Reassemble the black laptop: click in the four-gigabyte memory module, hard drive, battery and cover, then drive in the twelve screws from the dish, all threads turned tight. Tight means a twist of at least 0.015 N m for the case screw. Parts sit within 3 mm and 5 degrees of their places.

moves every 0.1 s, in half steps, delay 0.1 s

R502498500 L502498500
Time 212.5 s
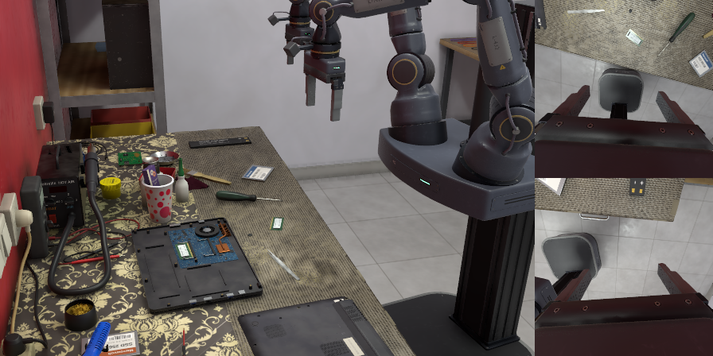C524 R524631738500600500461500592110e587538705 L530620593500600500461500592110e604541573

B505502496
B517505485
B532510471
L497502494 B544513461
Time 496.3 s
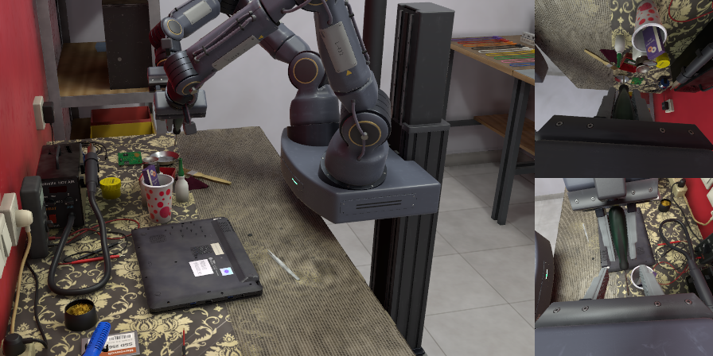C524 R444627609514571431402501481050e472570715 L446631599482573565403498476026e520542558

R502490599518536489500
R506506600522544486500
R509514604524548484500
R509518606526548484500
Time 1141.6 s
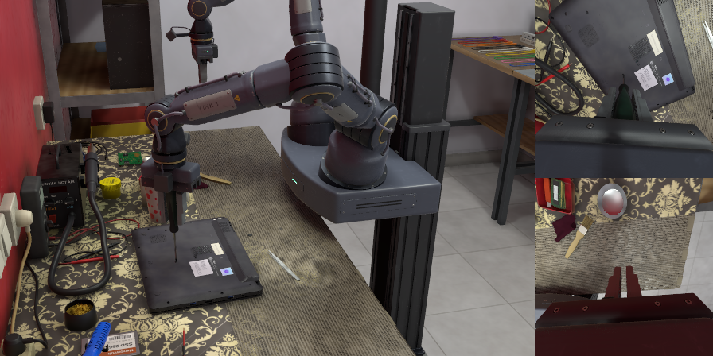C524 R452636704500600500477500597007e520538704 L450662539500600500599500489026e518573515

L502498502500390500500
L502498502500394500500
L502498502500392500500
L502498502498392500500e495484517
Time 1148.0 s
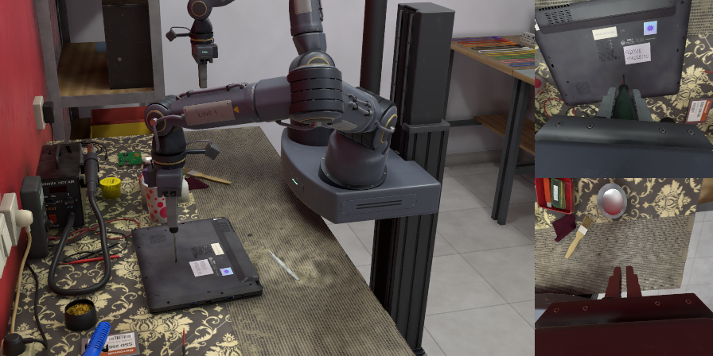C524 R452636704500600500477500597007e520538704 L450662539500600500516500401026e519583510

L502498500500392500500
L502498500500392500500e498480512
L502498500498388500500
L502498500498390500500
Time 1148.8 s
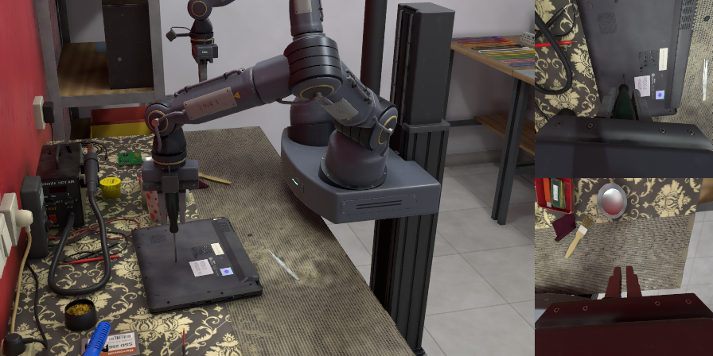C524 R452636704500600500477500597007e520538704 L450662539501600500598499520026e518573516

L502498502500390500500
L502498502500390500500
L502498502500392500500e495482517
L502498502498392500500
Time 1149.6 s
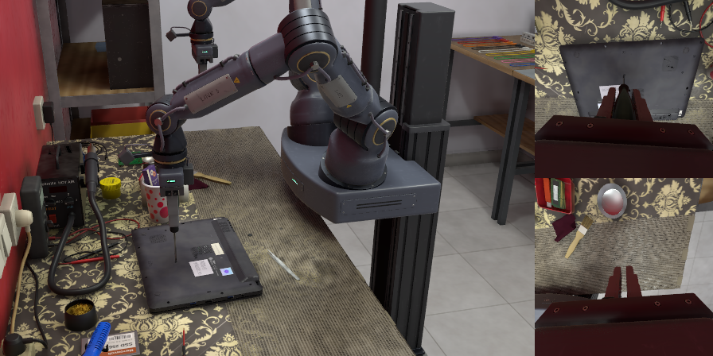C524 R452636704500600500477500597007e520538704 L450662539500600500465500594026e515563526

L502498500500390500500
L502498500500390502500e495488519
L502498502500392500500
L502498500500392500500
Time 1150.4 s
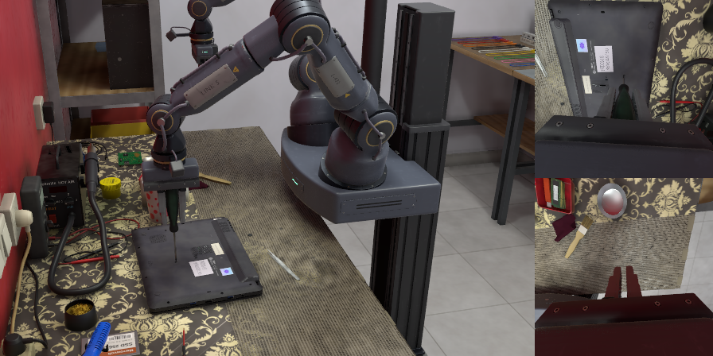C524 R452637704500600500477500597007e520538704 L450662539500600500409500459026e513557536

L502500500500398500500
L502502500498436500500
L502506500498478502500
L502506500
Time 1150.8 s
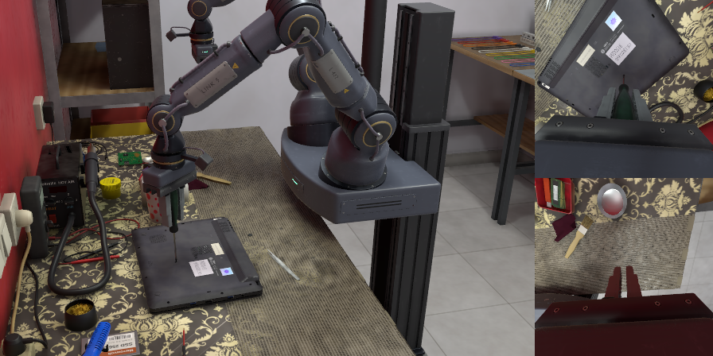C524 R452636704500600500477500597007e520538704 L450662539500600500447500415026e511555540

L502504500500508500500
L502506500500546500500
L502506500500586500500e504514473
L502506500502604500500
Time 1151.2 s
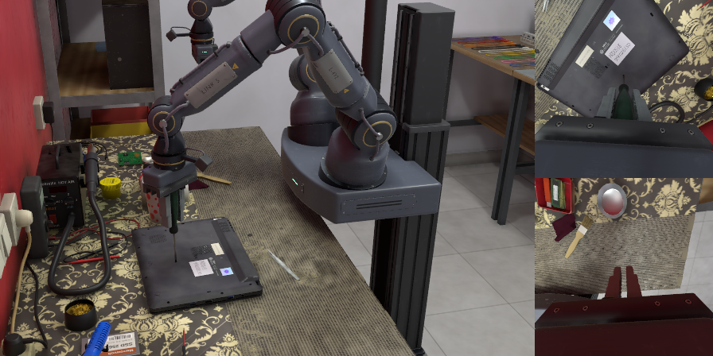C524 R452636704500600500477500597007e520538704 L450663539500600500436500423026e511556539

L504506499502610500500
L504506501500612500500
L504506501500614500500e505520471
L504506499500614500500
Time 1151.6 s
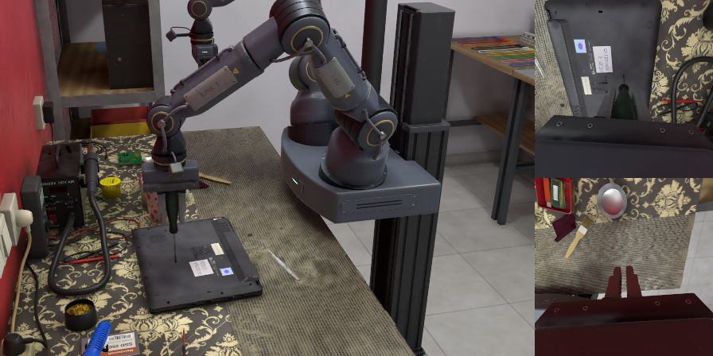C524 R452637704500600500477500597007e520538704 L450663539500600500400500501026e513559532

L504506499502612500500
L504506499500612500500
L504506499500612500500e506522473
L504506499500610500500
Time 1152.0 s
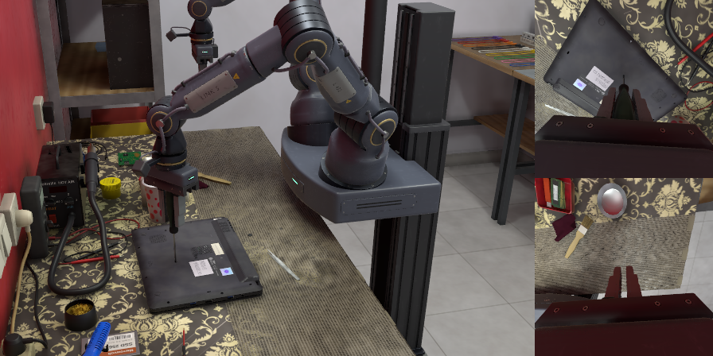C524 R452637704500600500477500597007e520538704 L450663539500600500433500574026e515563527

L504506497500612500500
L504506497500612500500e504524475
L504506497500612500500
L504506497500612500500
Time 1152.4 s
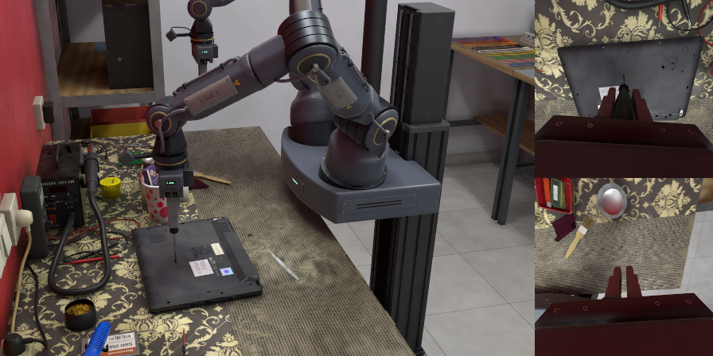C524 R452637704500600500477500597007e520538704 L450663539500600500508500600026e517567522

L504506499498610500500e502526477
L502506498498612500500
L502506498500614500500
L502506498500612500500
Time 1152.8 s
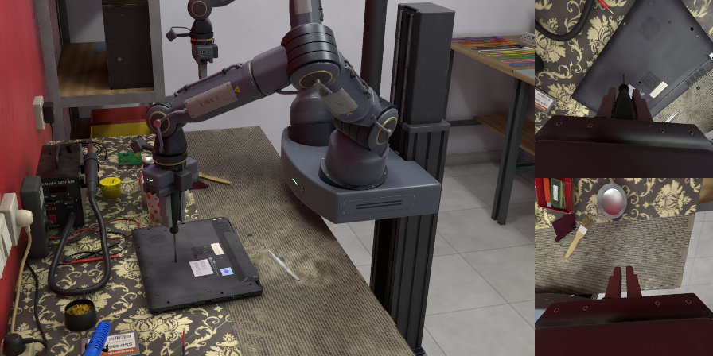C524 R452636704500600500477500597007e520538704 L450663539500600500577500563026e517571518

L502506498500612500500e502528477
L502506498500610500500
L502506498500612500500
L502506500500612500500e503530481
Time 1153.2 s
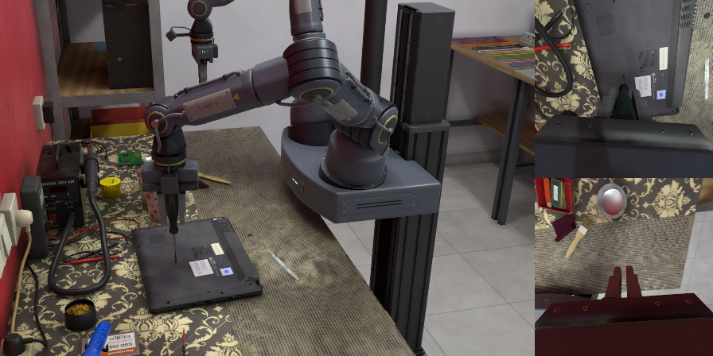C524 R452636704500600500477500597007e520538704 L450663539500600500600500497026e518575515

L502506500500612500500
L502506500500612500500
L502506500502614500500e503530481
L502506500502612500500
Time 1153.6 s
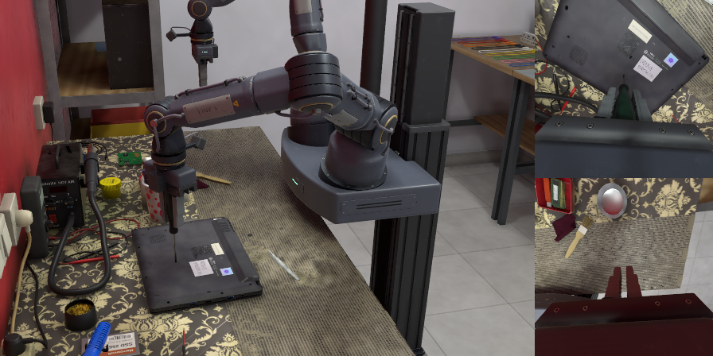C524 R452636704500600500477500597007e520538704 L450663539500600499558499419026e518581511

L502506500502604500500
L504506499500566500500
hold
L504506499500506500500
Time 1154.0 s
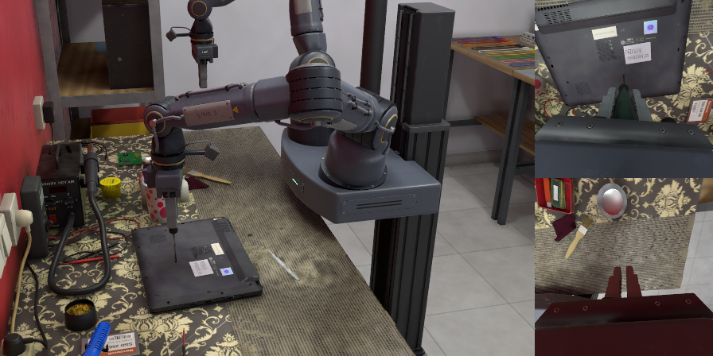C524 R452636704500600500477500597007e520538704 L449663539500600500504500400026e519583509

hold
hold
L502498500
L502494500500494500500e502504498
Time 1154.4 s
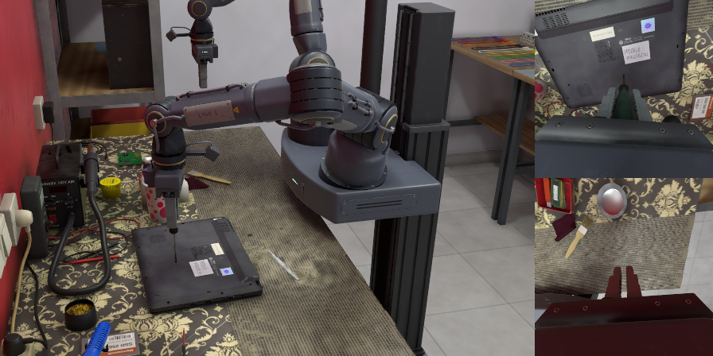C524 R452637704500600500477500597007e520538704 L450663539500600500502500400026e519583509

L502492500500456500500e504496499
L504494499500414500500
L502496500500394500500
L502498500500392500500
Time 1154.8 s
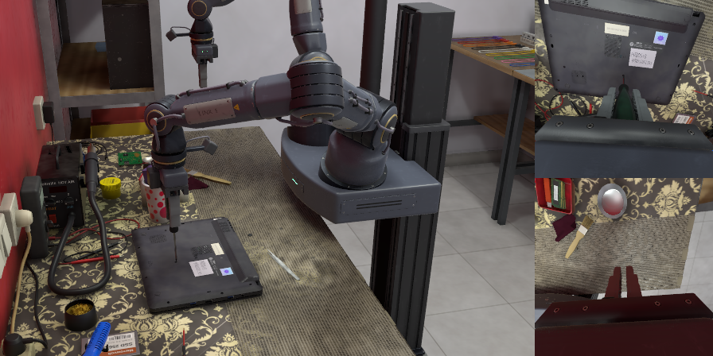C524 R452636704500600500477500597007e520538704 L450662539500600500552500415026e519580511

L502498500500392500500e498480512
L502498500500390500500
L502498500498390500500
L502498502498388500500e496478515
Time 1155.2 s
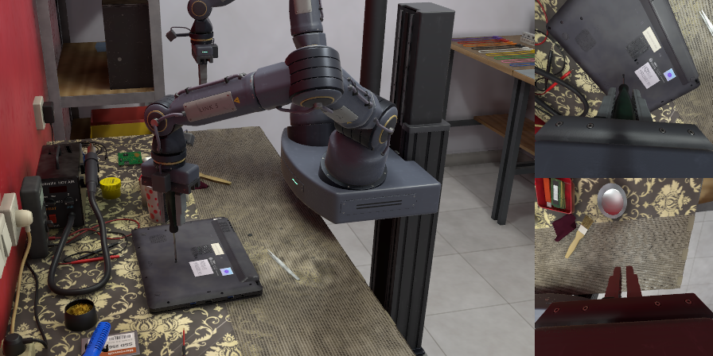C524 R452636704500600500477500597007e520538704 L450662539500600500598500479026e518575514

L502498502500392500500
L504500499500392500500
L502498502500392500500
L502498502500388500500e497480519
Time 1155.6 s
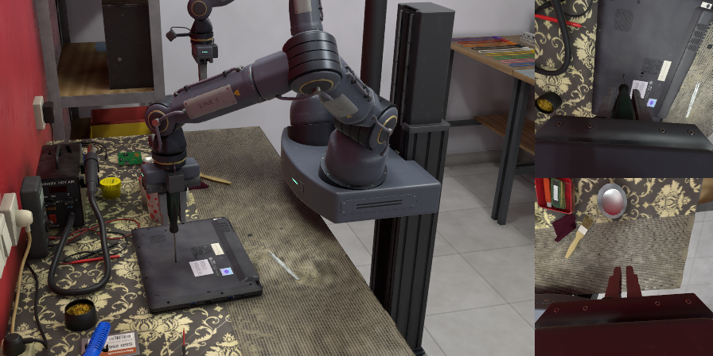C524 R452636704500600500477500597007e520538704 L450662539500600500582500557026e518570518

L502498502500392500500
L502498502500392500500
L502498502500392500500e495482517
L502498502500390500500
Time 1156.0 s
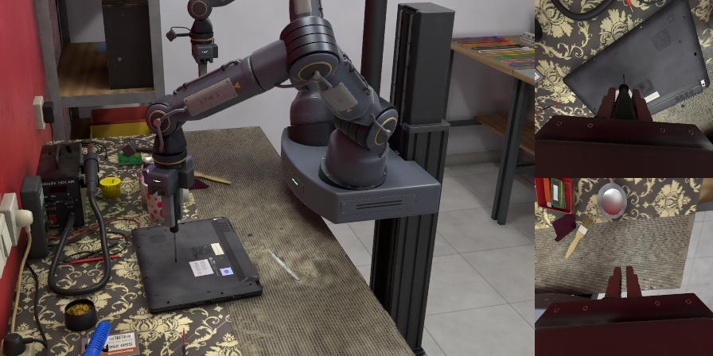C524 R452636704500600500477500597007e520538704 L450662539500600500515500599026e517566522

L500498500500390500500
L500498502498390500500e493484521
L500498502498390500500
L502498500500390500500
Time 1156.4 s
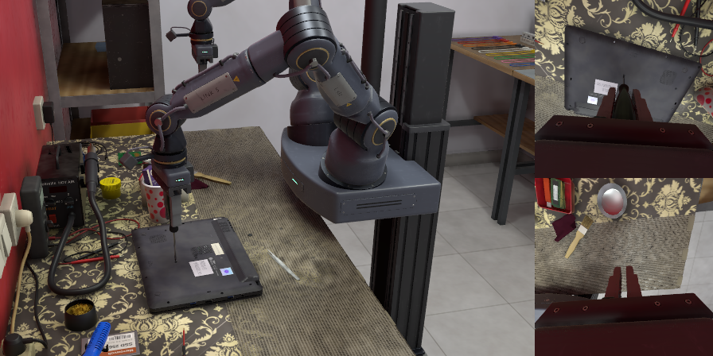C524 R452637704500600500477500597007e520538704 L450662539500600500446500584026e516563526

L502498500500392500500
L502498500500390500500
L500498500500392500500e493488519
L500498500500390502500
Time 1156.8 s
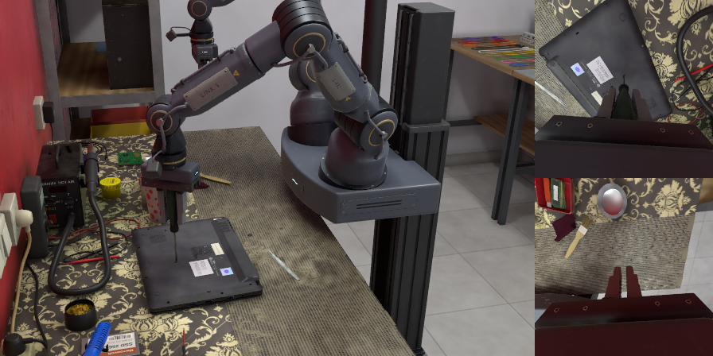C524 R452636704500600500477500597007e520538704 L450662539501600500400500508026e514559532

L502498500498392500500
L502498500498390500500e492490524
L500498500500392500500
L502500500500398500500
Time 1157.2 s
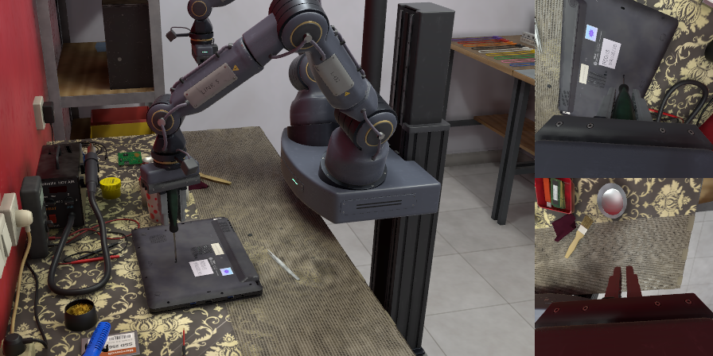C524 R452637704500600500477500597007e520538704 L450662539500600500425500434026e512556537

L500502500500436500500
L502506500
L502506500500496500500
L502504500500508500500
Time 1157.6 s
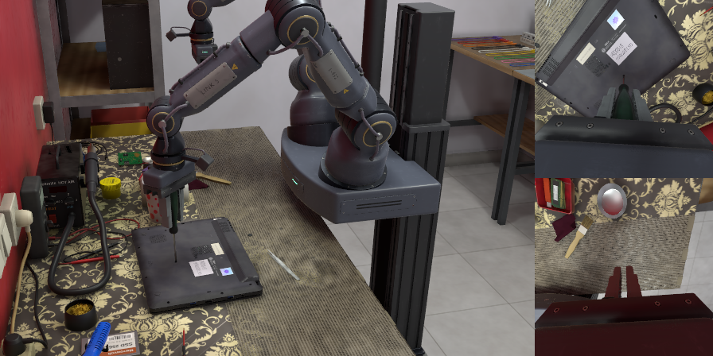C524 R452636704500600500477500597007e520538704 L450663539500600500447500415026e511556539

L502504500500546500500
L504504499500586500500e506512475
L504504499500606502500
L504504499500612500500
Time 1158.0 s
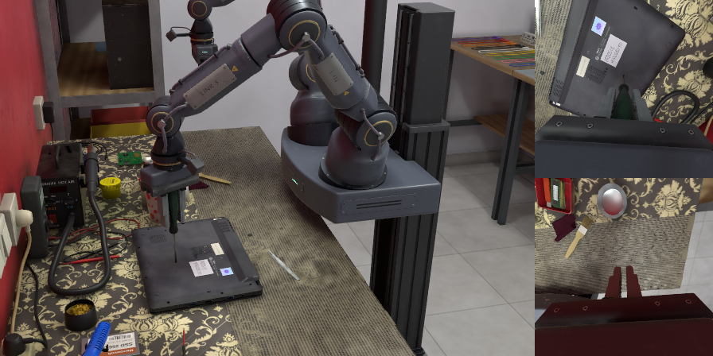C524 R452636704500600500477500597007e520538704 L450663539500600500412500453026e512557535

L502504500500610500500
L504504499500612500500e505520471
L504506499500612500500
L504506499500612500500
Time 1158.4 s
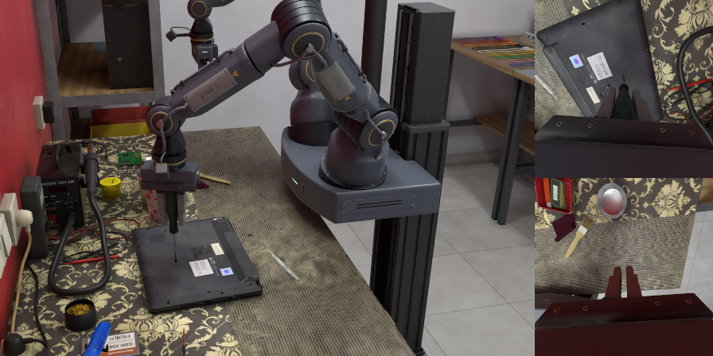C524 R452636704500600500477500597007e520538704 L450663539500600500405500532026e514560530

L504506499500610500500
L504506499500614500500e506522473
L504506499500614500500
L504504499500612500500
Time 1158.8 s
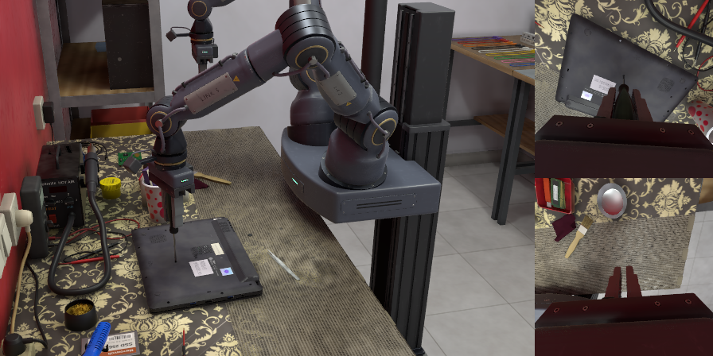C524 R452637704500600500477500597007e520538704 L450663539500600500459500591026e516564525

L504504499500610500500e504524475
L504504499500612500500
L504506497500612500500
L502506498500614500500
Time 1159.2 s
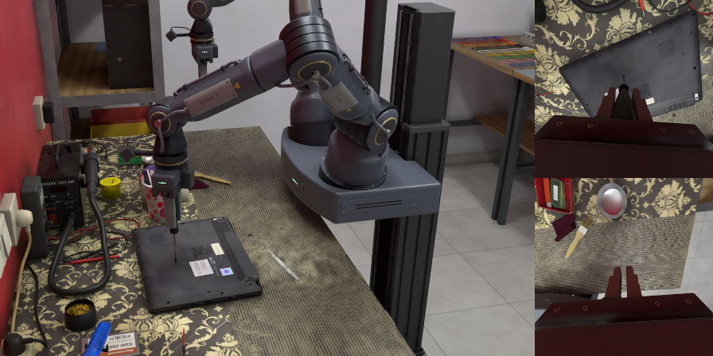C524 R452636704500600500477500597007e520538704 L450663539500600500528500596026e517567522

L502506498500610498500e502528475
L502506500500612500500
L504506497500612500500
L502504500500610500500e503528479
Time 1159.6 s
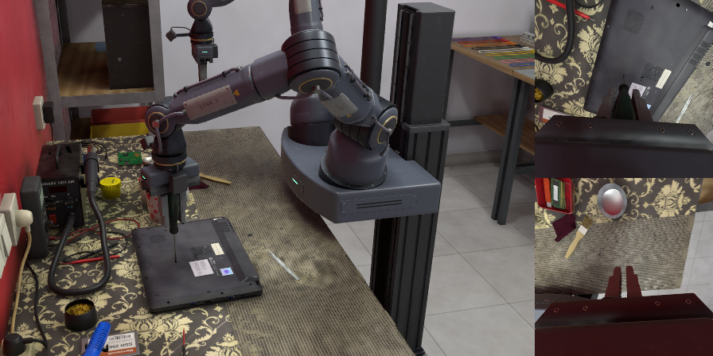C524 R452636704500600500477500597007e520538704 L450663539500600500593500536026e518572516

L502504500500610500500
L502504498500612500500
L502506500500612500500e503528481
L502506500500612500500
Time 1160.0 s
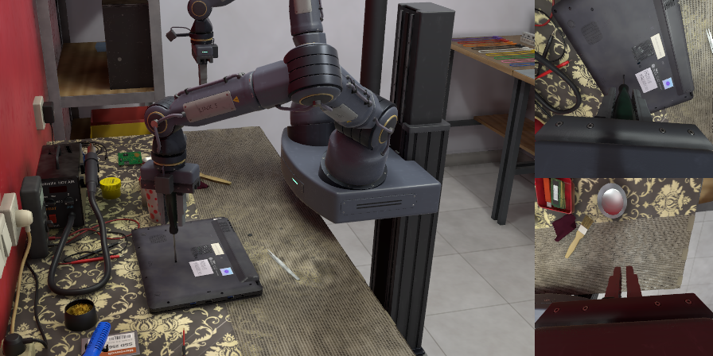C524 R452636704500600500477500597007e520538704 L450663539500600500590500457026e518578513

L502506500500610500500
L502506500502610500500e503528483
L502506500502612500500
L502504500500604500500e501530484
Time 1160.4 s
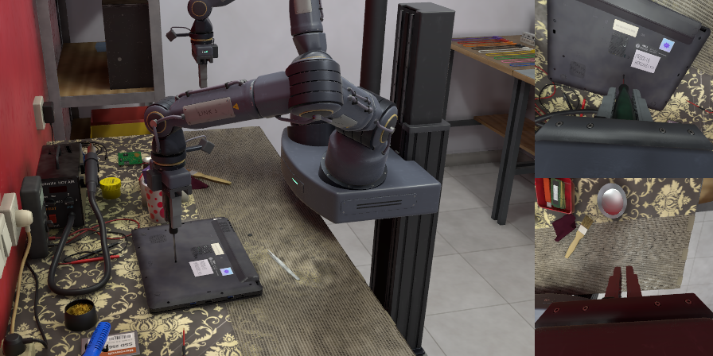C524 R452636704500600500477500597007e520538704 L449663539500600500531500405026e519582510

L504504499500566500500
hold
hold
L502504500500502500500
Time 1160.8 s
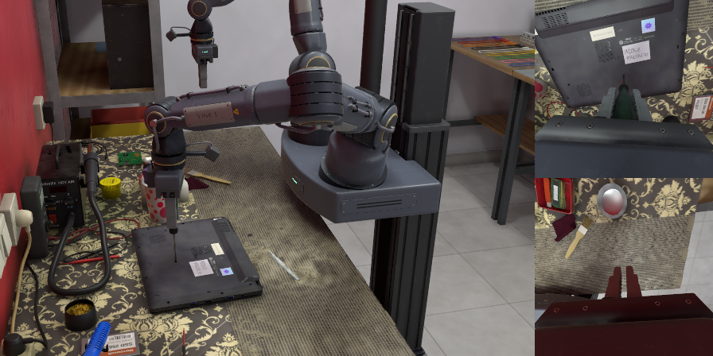C524 R452636704500600500477500597007e520538704 L450663539500600500502500400026e519585509

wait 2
L504498499
L504494499500494500500
L502492500500456500500
L502494500500414500500
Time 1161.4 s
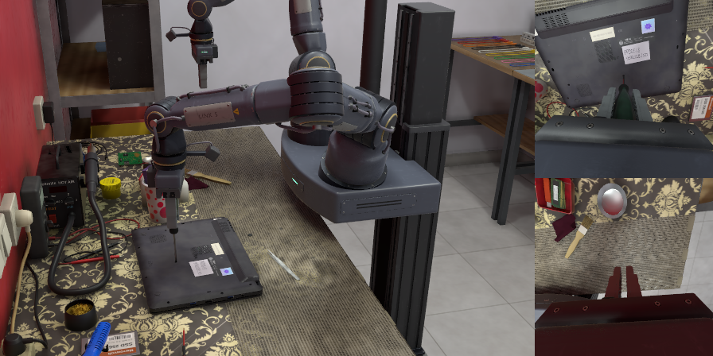C524 R452636704500600500477500597007e520538704 L450663539500600500504500400026e519584509

L502498500500396500500e498480512
L502498500500392500500
L502498500500392500500
L502498500498392500500e496480513
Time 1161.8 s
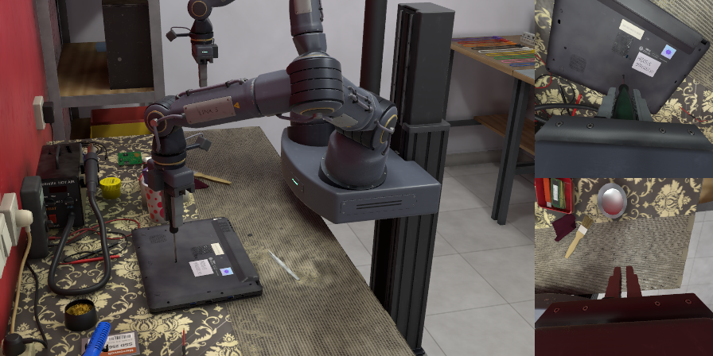C524 R452636704500600500477500597007e520538704 L450662539500600500575500434026e519578512

L502498502498390500500
L502498502500392500500
L502496502500390500500
L504498501500392500500e496482515
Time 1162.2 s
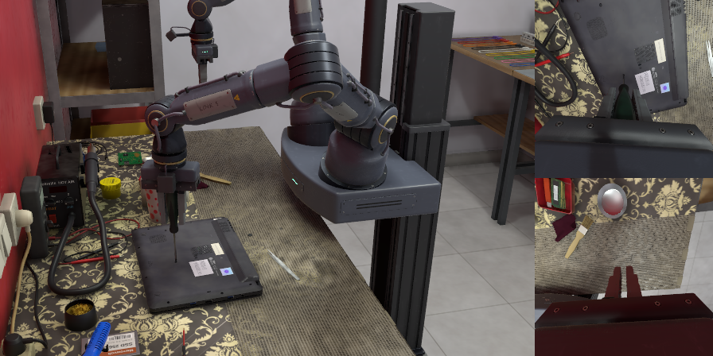C524 R452636704500600500477500597007e520538704 L450662539500600500599500510026e518573516

L502498502500392500500
L502500500500392500500
L500498502500390500500
L502498502500392500500e495482517
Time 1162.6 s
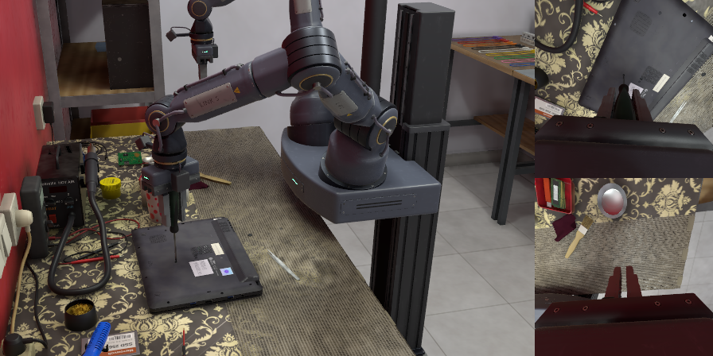C524 R452636704500600500477500597007e520538704 L450662539500600500561500579026e517568520

L502498502500392500500
L502498500500390500500
L500498502500390500500
L502498502500392500500e493486519
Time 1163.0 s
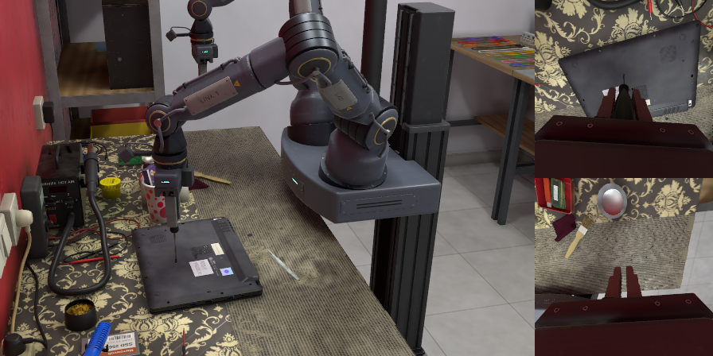C524 R452636704500600500477500597007e520538704 L450662539500600500484500599026e516564525

L502498500498392500500
L502498500498390500500
L500498502500390500500e491486522
L500498502500392500500
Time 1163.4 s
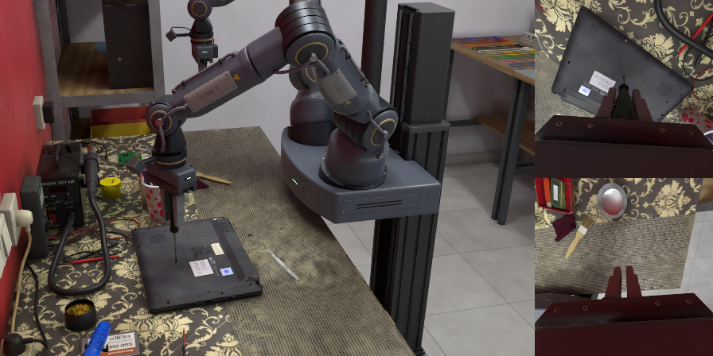C524 R452636704500600500477500597007e520538704 L450662539500600500423500564026e515561528

L500498500500390500500
L500498500500390502500e493488521
L502498500500390500500
L502498500500390500500
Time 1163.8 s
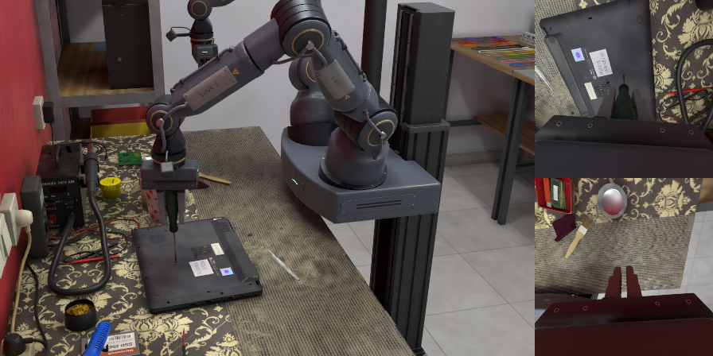C524 R452637704500600500477500597007e520538704 L450662539500600500402500478026e513558534

L500498500498392500500e491490522
L502500500498400500500
L502502498500438500500
L502506500500476500500
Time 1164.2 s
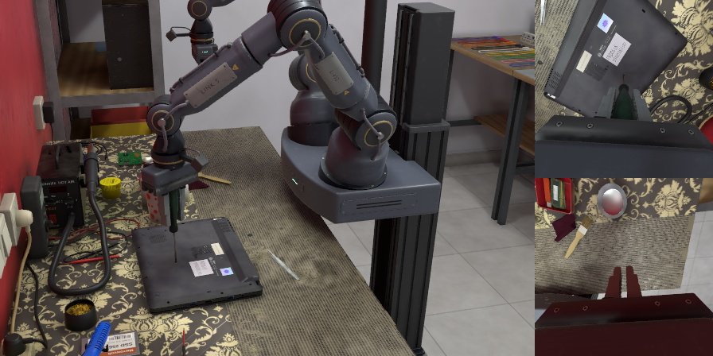C524 R452636704500600500477500597007e520538704 L450662539500600500438500421026e512556538

L502510500500496500500
L502510502500508500500
L502510502500546500500
L502510502500586500500
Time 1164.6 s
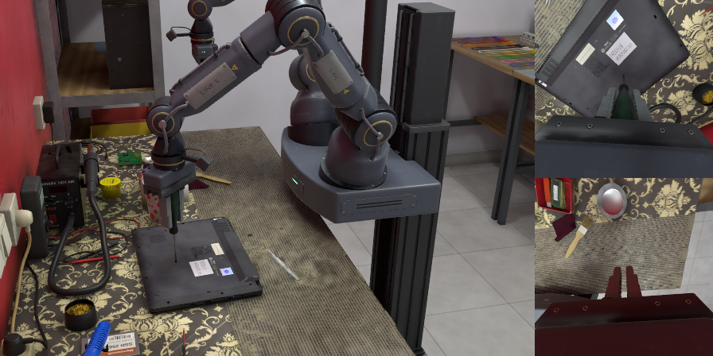C524 R452636704500600500477500597007e520538704 L449663539500600500442500418026e511556538

L504510499502608500500
L504510499502612500500e507520466
L504510499502612500500e507522466
L504510499502610500500e505520471
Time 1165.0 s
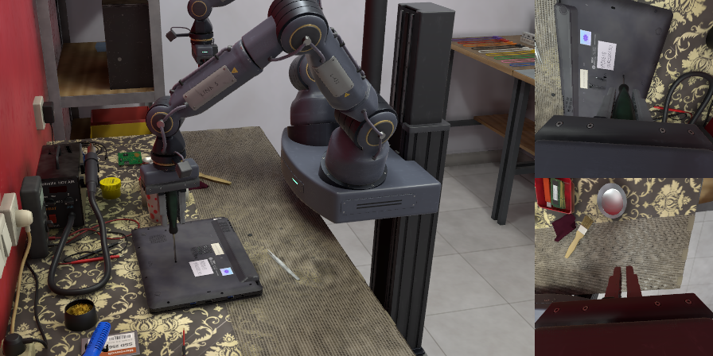C524 R452637704500600500477500597007e519538704 L449663539500600500402500481026e513559532

L506510499500614500500e506520473
L506510499500614500500e506520473
L506510499500610500500e506522473
L504510499500612500500
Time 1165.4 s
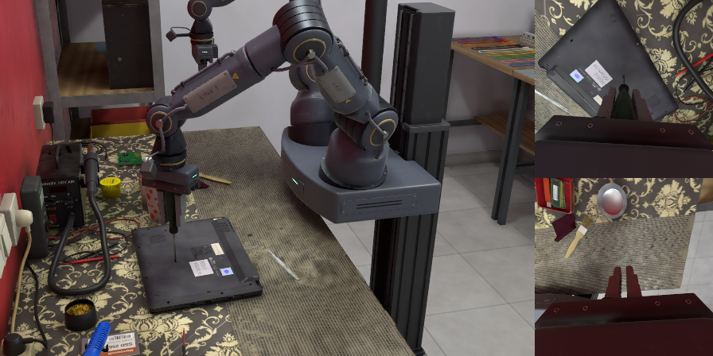C524 R452637704500600500477500597007e520538704 L450663539500600500419500559026e515563527

L504510499500610500500
L504510497500612500500
L504510497500612500500
L504510497500612500500e503528471
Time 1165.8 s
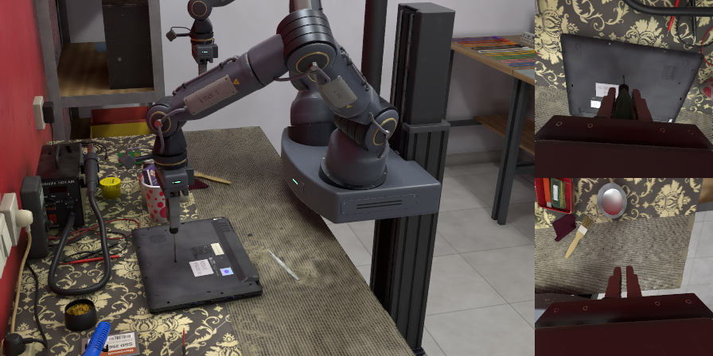C524 R452636704500600500477500597007e520538704 L450663539500600500487500599026e516566523

L504510497500612500500e503530471
L504510497500610500500e504528475
L504510497500612500500
L504510497500614500500
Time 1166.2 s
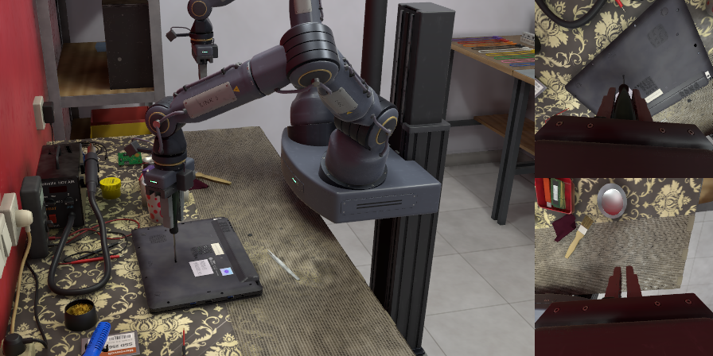C524 R452637704500600500477500597007e519538704 L450663539500600500563500577026e517571518

L504510497500612500500
L504510497500614500500e502530477
L502510498500612500500e502534477
L502510498500614500500e503532479
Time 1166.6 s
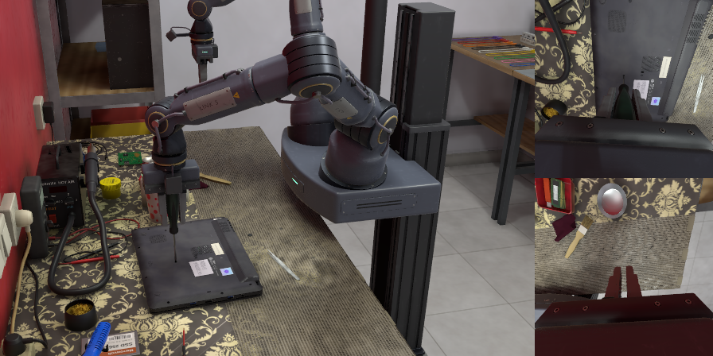C524 R452636704500600500477500597007e519538704 L450663539500600500600500507026e518576514

L502510500500612500500e501530482
L504512499500612500500
L504512499502614500500
L504512497502612500500
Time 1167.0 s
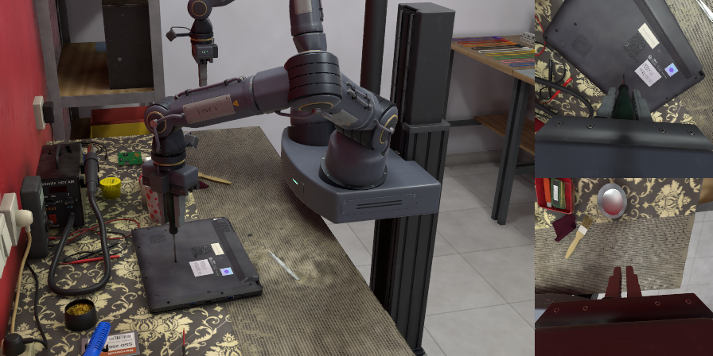C524 R452636704500600500477500597007e520538704 L450663539500600499574499432026e518580511

L502512500500612500500e501534482
L502512500500604500500
L504512499502568500500
hold
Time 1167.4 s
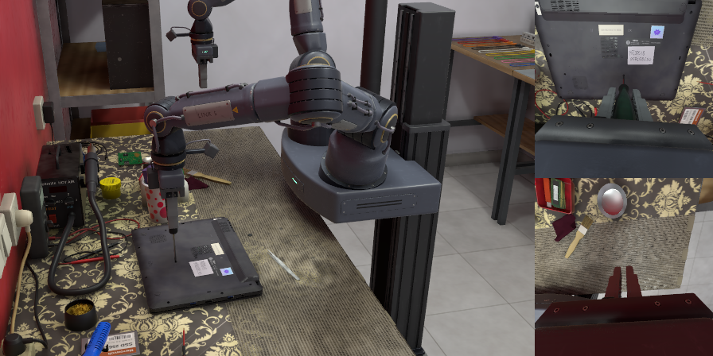C524 R452636704500600500477500597007e519538704 L449663539500600500507500400026e519585509

hold
hold
L504500499
L504488499500498500500
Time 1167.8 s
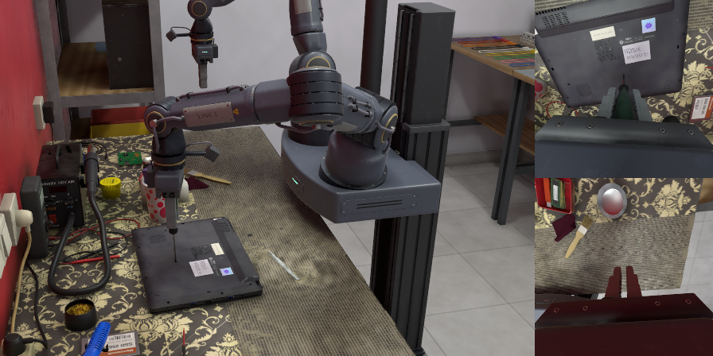C524 R452637704500600500477500597007e519538704 L449663539500600500503500400026e519584509

L506474499500468500500
L508466501500434500500
L509476503500410500500e506472511
L509488503500396500500e504476512
